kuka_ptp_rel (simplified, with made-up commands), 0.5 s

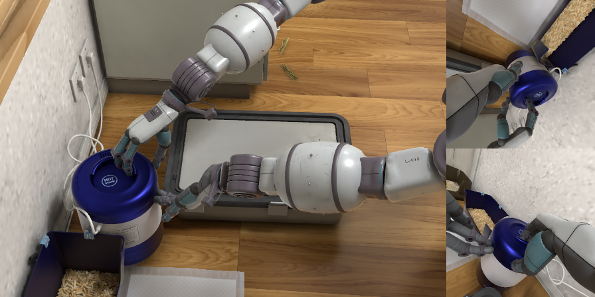R joints 56 53 -19 82 33 -28 31, 847 -577 249, 27 0 -96, 95 -18 27, 53, tips 23 22 153, 28 95 155, 6 97 153. L joints 103 -14 -93 41 -85 17 -35, 860 -489 294, 34 -94 5, 2 6 100, 0, tips 72 -128 91, 32 -145 147, 11 -146 151. Torso joints 27. Camera 1369 351 1396, -45 -53 -72, -76 65 -1

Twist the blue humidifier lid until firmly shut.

R: PTP_REL {A1 -0.02, A2 -0.24, A3 0.21, A4 0.06, A5 -0.28, A6 -0.35, A7 0.28}
R: GRIP(38.3)
L: PTP_REL {A1 -0.29, A2 -0.04, A3 0.64, A4 -0.14, A5 0.48, A6 0.08, A7 -1.14}
L: SET_index({index_x -0.8, index_y 5.9, index_z 3.3})
L: SET_middle({middle_x -18.8, middle_y 4.1, middle_z 2.7})
